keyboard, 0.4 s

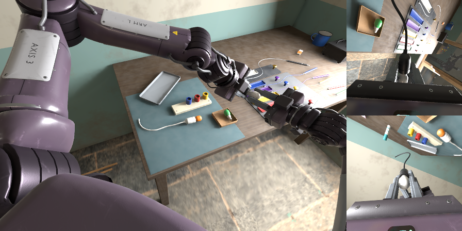R 273 387 401, -56 21 80, -67 46 -59, 25. L 246 391 430, 69 66 30, 46 -72 51, 27. Camera 614, 0 78 63, 100 0 0

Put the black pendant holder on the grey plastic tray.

R> a1 r1 k27 e10 j38 x7 L> x27
